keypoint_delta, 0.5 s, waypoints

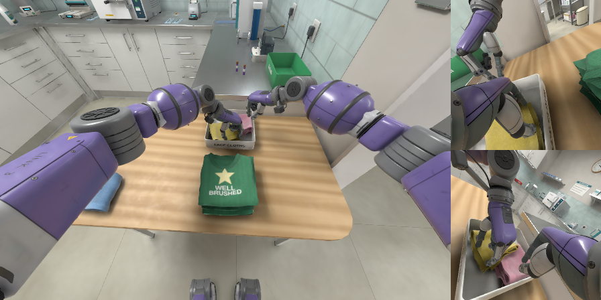R 108 402 502, -14 98 15, -70 -20 69, 0, tips 15 38 124, 16 56 126, 7 44 75, -10 40 66. L 29 474 450, 2 100 -7, -95 0 -31, 27, tips 15 -17 124, 15 -76 125, 6 -43 74, -10 -40 66. Base. Head 0 52. Camera 1311, 0 78 62, 100 0 0

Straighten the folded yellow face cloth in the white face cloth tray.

R500500500t500500500i500500500r500500500 L499507500498501499506500501t500500500i500501500m500500500r500500500 B500500500
